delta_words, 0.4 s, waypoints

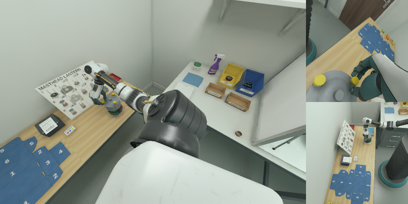R -354 583 424, 0 100 0, -49 0 -87, 18, tips 14 27 124, 24 60 126, 6 61 125, -10 41 66, -22 39 59. Base. Head -69 54. Camera 1553, 0 81 59, 100 0 0

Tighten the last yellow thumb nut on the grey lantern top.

R right 2 near 2 cw 43 close 18t508552469i495473485m499475485r500500496l501500497 E500500
